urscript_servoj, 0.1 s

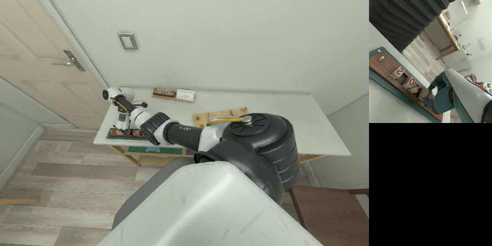R joints 47 -10 44 31 -102 -128, 531 -33 54, 18 18 -97, -70 71 0, 8, tips 16 30 124, 16 62 125, 7 45 62, -10 42 56, -22 42 51. Torso joints 420. Base. Head -43 58. Camera 45 -49 708, 38 -36 -85, -68 -73 0
servoj([0.8203, -0.1739, 0.7642, 0.5453, -1.7838, -2.2320])
rq_move(233)
set_thumb([0.016, 0.030, 0.124])
set_index([0.016, 0.062, 0.125])
set_middle([0.007, 0.045, 0.062])
set_ring([-0.010, 0.042, 0.056])
set_little([-0.022, 0.042, 0.051])
set_torso([0.420])
set_base([0.000, 0.000, 0.0000])
set_head([-0.7464, 1.0176])

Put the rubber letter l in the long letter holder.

servoj([0.8284, -0.1747, 0.7375, 0.5403, -1.7644, -2.2428])
rq_move(255)
set_thumb([0.016, 0.041, 0.121])
set_index([0.017, 0.052, 0.122])
set_ring([-0.010, 0.043, 0.056])
set_little([-0.021, 0.042, 0.051])
set_base([0.000, 0.000, -0.0002])
